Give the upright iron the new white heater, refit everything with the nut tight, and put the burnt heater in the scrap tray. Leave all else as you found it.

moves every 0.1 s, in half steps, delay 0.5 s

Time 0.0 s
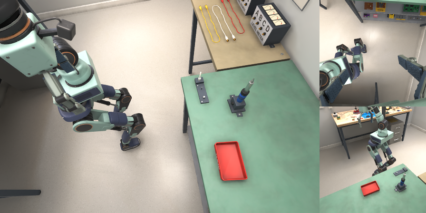C562 R429583313500600501542500409138e351534347

hold
B503498496
B511494484
B521487469
B531480454
B539475443
B545472434
B547470430
B547469430
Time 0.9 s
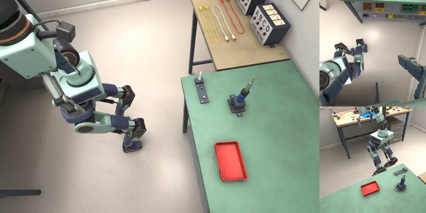C562 R430583310501600500539500408138e352534347

B545470433
B541473439
B534478449
B525484463
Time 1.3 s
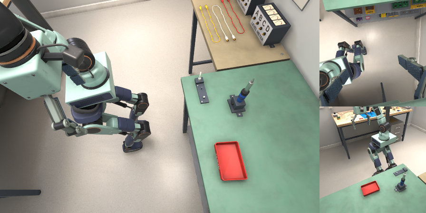C562 R439583295501600500520500402138e371534347

B514491478
hold
hold
hold
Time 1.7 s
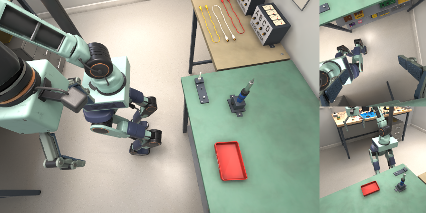C562 R443583281501600500503500400138e383534345

hold
hold
hold
R509500505500522500460
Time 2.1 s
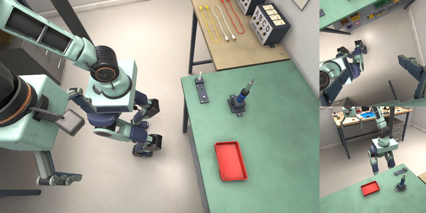C562 R444583277501600500497500400138e389534342

R520502509500544502460
R539504519498552502460
R557506528498554500460
R574506538500554500460
R587506542500552500460
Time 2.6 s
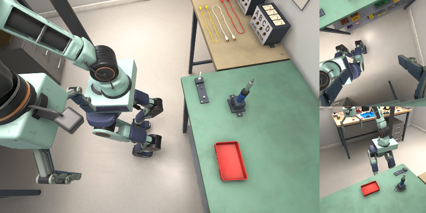C562 R444583277501600500497500400138e389534343

R594508545500552498460
R590508547500552498467
R590508545500554498500
R594508545500554498500
